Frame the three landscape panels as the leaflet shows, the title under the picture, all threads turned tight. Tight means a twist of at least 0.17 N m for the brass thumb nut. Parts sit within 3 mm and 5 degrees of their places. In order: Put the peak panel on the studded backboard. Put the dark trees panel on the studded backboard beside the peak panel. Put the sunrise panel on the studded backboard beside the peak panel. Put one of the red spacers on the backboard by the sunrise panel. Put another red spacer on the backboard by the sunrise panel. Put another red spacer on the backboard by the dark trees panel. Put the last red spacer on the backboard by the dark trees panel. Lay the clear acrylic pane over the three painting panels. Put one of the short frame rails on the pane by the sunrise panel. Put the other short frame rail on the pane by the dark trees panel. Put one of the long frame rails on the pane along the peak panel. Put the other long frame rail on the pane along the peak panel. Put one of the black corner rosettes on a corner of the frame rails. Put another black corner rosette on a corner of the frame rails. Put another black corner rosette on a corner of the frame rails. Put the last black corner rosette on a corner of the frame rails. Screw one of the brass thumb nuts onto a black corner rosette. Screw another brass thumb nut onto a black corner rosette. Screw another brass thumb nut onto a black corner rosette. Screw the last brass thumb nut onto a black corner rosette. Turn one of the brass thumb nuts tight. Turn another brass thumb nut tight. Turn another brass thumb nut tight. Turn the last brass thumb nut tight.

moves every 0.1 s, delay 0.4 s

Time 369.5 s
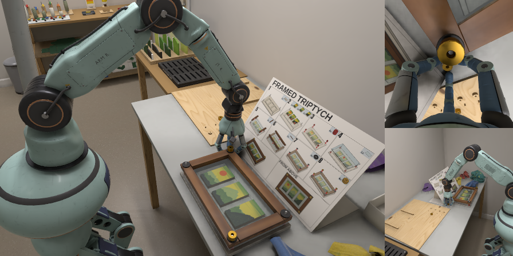C536 R534665442500600500419500558036t500474647i522513647m478514647e479537426

Rm499500500
hold
Rt500505500i495497500m504497500
Rm504498500
Rt500505500m505498500
Rt500505500i495497500m505498500
Rt500505500i495497500m504498500
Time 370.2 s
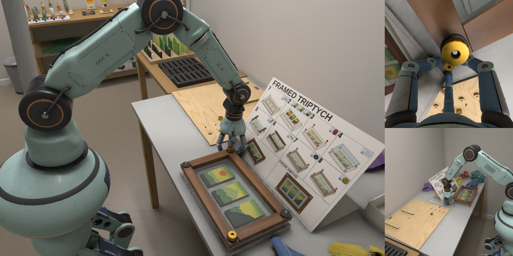C536 R535665442500600500419500558036t500474647i523513647m478513647e480538426

Rt500505500m504497500
Rt500505500i495497500m505497500
Rt500500499i499499500m502499500
R500501500t500505497i493496496m506496496
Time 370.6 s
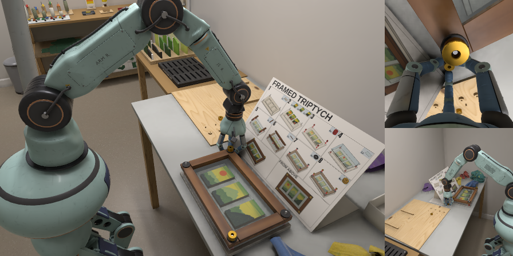C536 R535665442500600500419500558025t500480647i518511647m482510647e480537426

Rt500510495i487492493m512493493
R500500500t500514494i483490490m516491490
R500492500t500513494
R500485500
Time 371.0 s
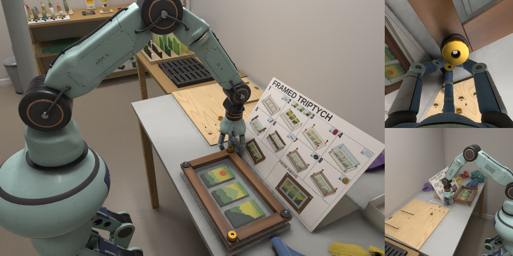C536 R535664442500600500419500558019t500483647i515509647m485509647e480537426

R500484500
R500486500m515494492
R500491500
R500496500
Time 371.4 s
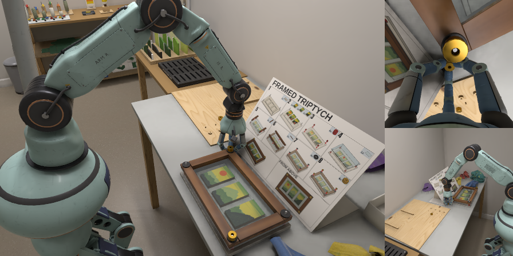C536 R535662442501600500419500558015t500486646i514509646m486507646e479537425

hold
hold
hold
R495489499500499501500i484489490m516495492
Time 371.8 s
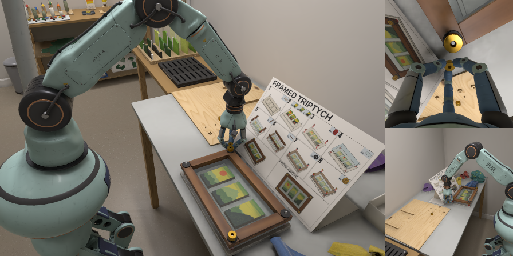C536 R535657442500600500419500558015t500486646i514509646m486507646e477533425

R489478498500497501500
R477473496500494500500
R465475492500492500500
R460480486500491500500
R458484481500490500500
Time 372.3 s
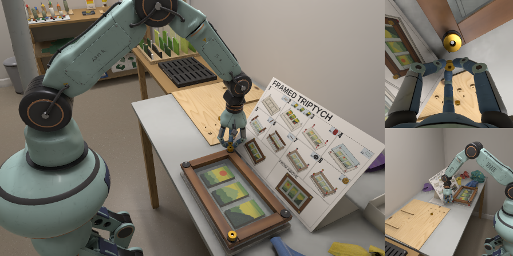C536 R534656442500600500418500558015t500486646i514509646m487507646e476532424

R460489476500491501500
R461492472499491501500
R465495467499491501500
R469497465500491501500m515495493
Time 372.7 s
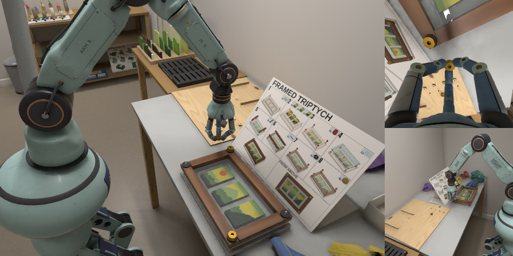C536 R521645438500600501412500548015t500486646i515508646m487507645e464519421

R475500465500492501500
R481501468500493500500
R488502476499495500500
R493503484
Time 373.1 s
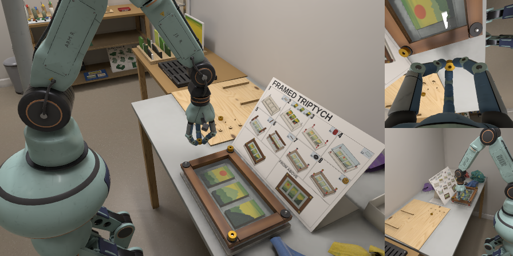C536 R504641426500600500406500535015t500486646i515508646m487507645e453509415

R497503492499499501500
hold
R500501500
hold
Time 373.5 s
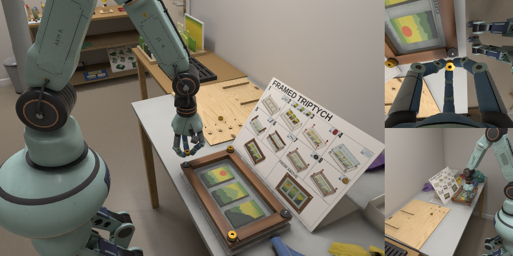C536 R495642413501600501403500526015t500486646i515508647m487508646e448506410

R500500500
hold
R500501500
R500505500
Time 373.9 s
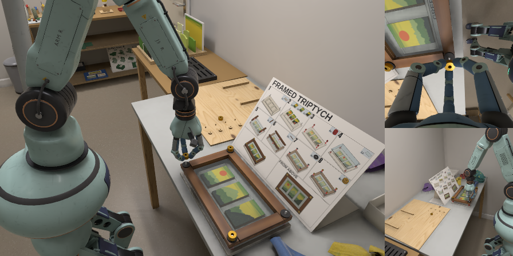C536 R494642411500600500403500525015t500486646i515508647m487508646e449506410

R501510500501500499500t501511494i482490489
R501511500
R500509500
R499507500
R500505500
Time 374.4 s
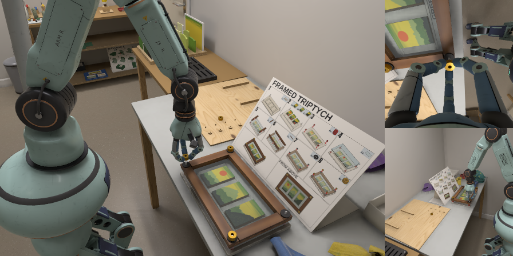C536 R494644411500600500403500525015t500486646i515508647m487508646e450507410

R500504500
R500503500500504500500
R500502500500523500500
R500501499500543500500
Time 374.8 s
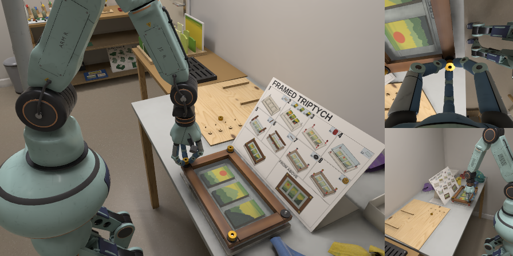C536 R494648411500600501403500525015t500486646i515509646m487508646e453509410

R500500499500552500500
R500500499500555500500
R499500500500554500500t501510495m515496493
R499500500500555500500
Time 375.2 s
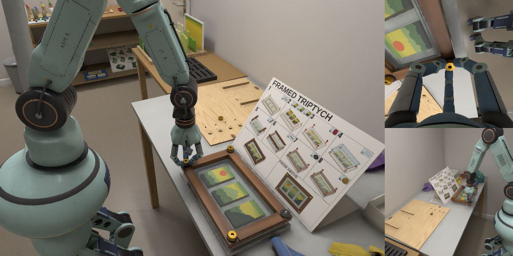C536 R494649411501600501412500547015t500486646i515509646m487508646e454509410

R500500500500555500500
R499500499500555501500
R499500500501554501500
R499500500500555500500
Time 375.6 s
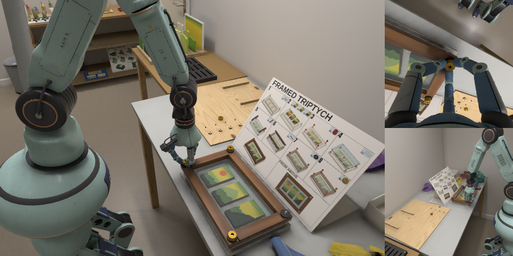C536 R494649410501600500474500597015t500486646i515509646m487508646e454509410

R499500500500554500500
R500499501500555500500
R500500501500554500500
R499500501500555500500
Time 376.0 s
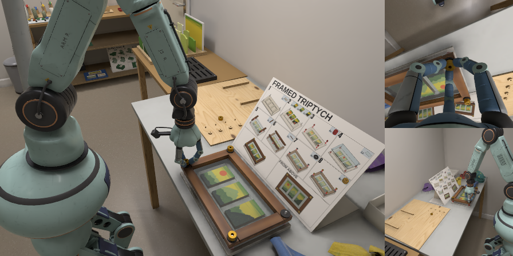C536 R494649410500600501554499584015t500486646i515509646m487508646e454509410

R499500501500555500500
R500500501500555500500t501510496i481490489m514495493
R500500501500555500500t501510496
R500500501501555500500t501510496
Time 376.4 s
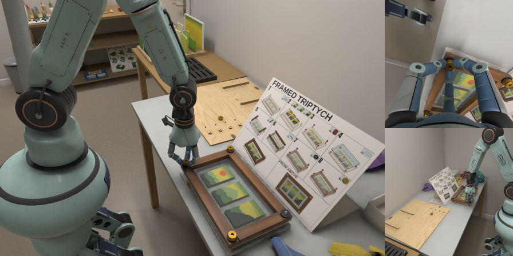C536 R493649410500600500599500517015t500486646i515509646m487508646e454509410

R501500501501554500500t501510495
R501500501500555500500
R501500501500555500500
R501500500500554500500t501509495
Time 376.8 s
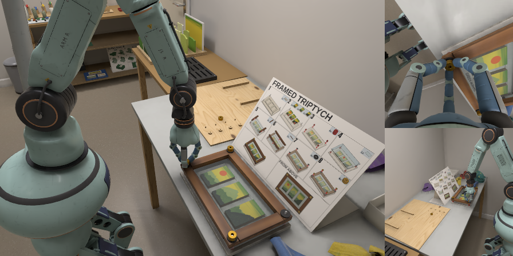C536 R493649411500600500578500438015t500486646i515509646m487508646e454509410

R501500500500556500500t501509496
R501500500500555500500t501509496
R501500500500554500500t501509496
R501500500500554500500t501510495
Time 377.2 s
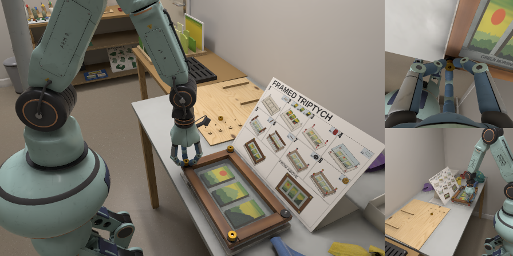C536 R493649411500600501507501400015t500486646i515509646m487508646e454509410

R501500500500555500500t501510495
R501500499500552500500t501510495
R500500499500532500500t501509495
R500500500t501509495
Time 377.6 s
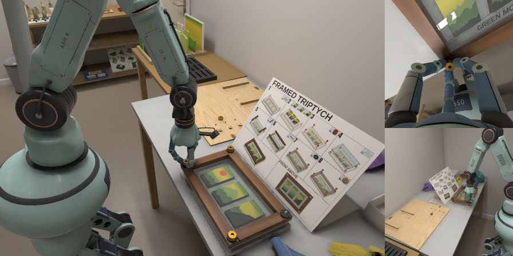C536 R494649411501600501431501427015t500486646i515509646m487508646e454509410

Rt501509495
R500500500500500500500t501509495m514496493
Rt501507497i485492492m511497495
Rt500502499i495497498m504499499
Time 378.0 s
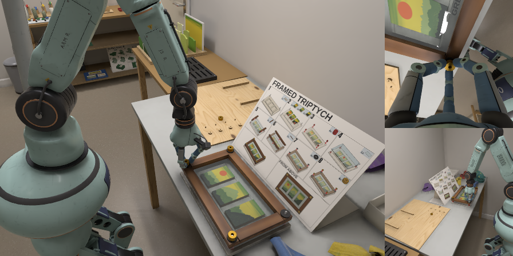C536 R494649411501600501402501479015t500486646i515509646m487508646e454509410

R500499500500498500500t500499500i501500500m499500500
Rt500497500i503502500m497502500
R500500500500496500500t500496500i504502500m496502500
R500500500500478500500
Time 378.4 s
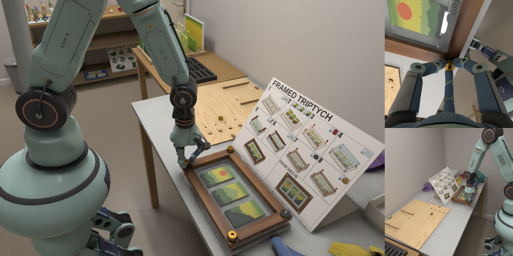C536 R494649411501600501402501479016t500486646i515509647m487508646e454509410

R500500501500458500500t500497500i501501500
R500500501499449500500t500497501
R500500500499446500500m499501500
R499500500500446500500i500499500
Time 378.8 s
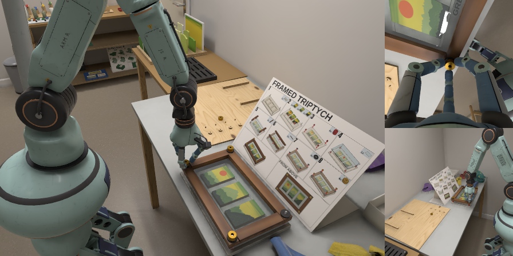C536 R494649411501600501404501471023t500482646i518511647m483510646e454509410

R499500500500446500500t500499500
R499500500500445500500
R499500500500445500500
R499500500500445500500
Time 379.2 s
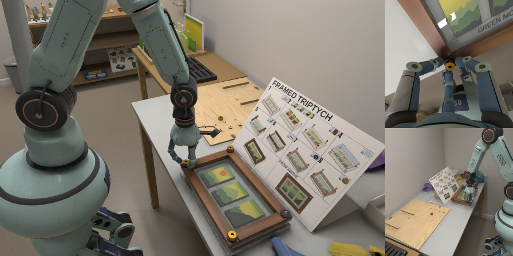C536 R494649411501600500451500413027t500479647i519512647m482511647e454509410

R499500500500445500500
R499500499500446500500
R500500499500445500500
R500500499500446500500
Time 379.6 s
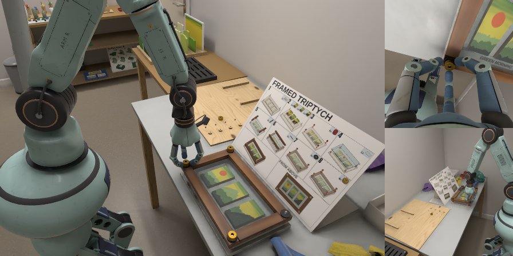C536 R494649411501600500532500405028t500478647i519511647m481511647e454509410

R500500499500446500500
R500500499500445500500
R500500499499446500500
R500500499499446500500
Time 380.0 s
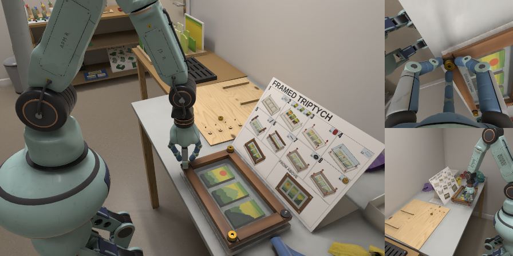C536 R493649411501600501592499460028t500478647i519511647m481511647e454509410

R500500500500445500500
R501500500500446500500
R501500499500445500500
R501500499500445500500
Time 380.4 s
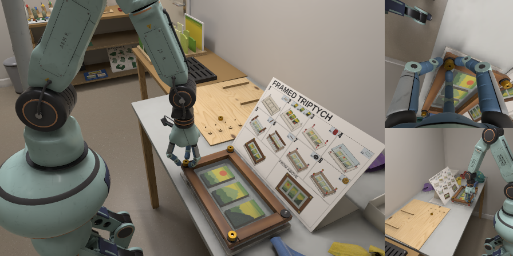C536 R493649410501600500592499540028t500478647i519511647m481511647e454509410

R501500500500445500500
R501500500500446500500
R501500500500445500500
R501500501500446500500
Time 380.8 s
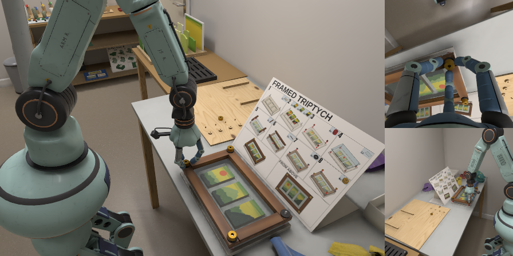C536 R494649410500600501532499595028t500478647i519511647m481511647e454509410

R500500501500445499500
R500500501500446499500
R500500501499449500500
R501500500499468500500
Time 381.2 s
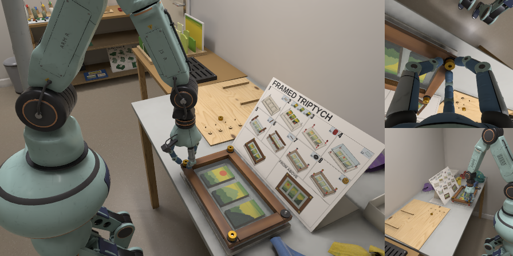C536 R494649410500600501452499587028t500478647i519511647m481511647e454509410

hold
R500500500
R499500500501500500500
R500500500
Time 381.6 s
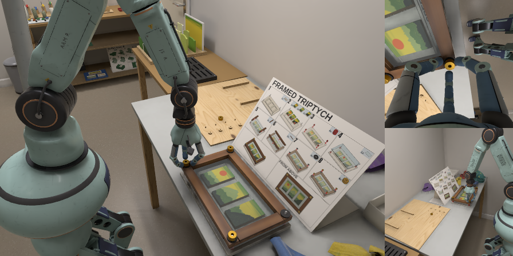C536 R494649411500600500405500530028t500478647i519511647m481511647e454509410

hold
Rt500495500i504503500m495502500
hold
Rm496502500
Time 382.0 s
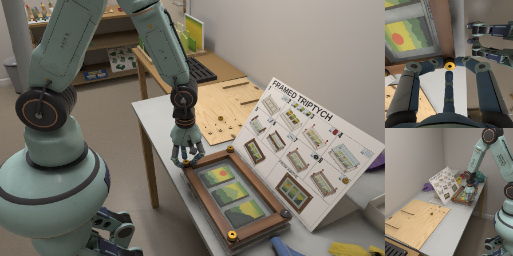C536 R494649411500600501403500526028t500478647i519511647m481511647e454509410

hold
hold
R503501499
R505502498
